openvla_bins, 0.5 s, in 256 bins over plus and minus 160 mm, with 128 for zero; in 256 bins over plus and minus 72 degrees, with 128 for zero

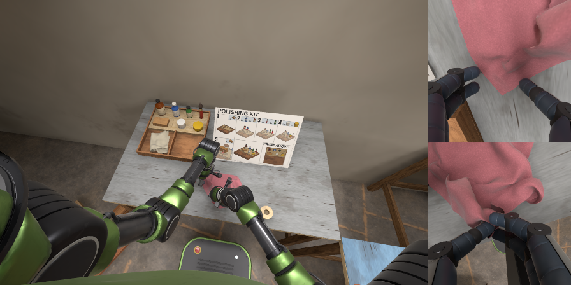R 32 267 879, 5 44 89, 91 34 -22, 0, tips 0 -16 143, 12 -4 143, -12 -4 144. L -39 174 991, 5 41 91, -44 83 -35, 50, tips 0 34 146, 12 -33 147, -12 -34 147. Base. Camera 977, 0 -53 -85

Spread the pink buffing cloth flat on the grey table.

128 128 128 128 128 128 0 128 128 128 128 128 128 128 128 128 130 136 143 118 122 125 101 128 128 128 128 128 128 128 129 128 128 128 128
